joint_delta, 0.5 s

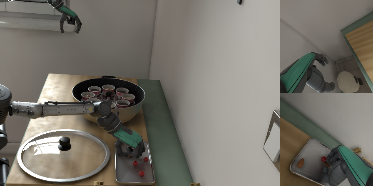R joints 43 76 -48 93 49 -48 48, 547 -480 12, 5 -2 -100, 93 -35 5, 5, tips 18 32 106, 18 59 108, 7 43 74, -10 40 66, -21 39 59. L joints 81 88 -60 107 81 -67 21, 504 416 214, 0 0 -100, -100 1 0, 62, tips 15 -8 125, 24 -86 126, 7 -85 125, -10 -41 66, -21 -39 59. Torso joints 237. Base. Camera 147 -1441 744, 36 83 -42, 93 -35 9

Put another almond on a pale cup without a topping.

R500499500499499501501495t500504498i500495497m500500497r500500497l500500497 L500500500500500499500499t500500500i500500500m500501500r500500499l500500500 B500500500
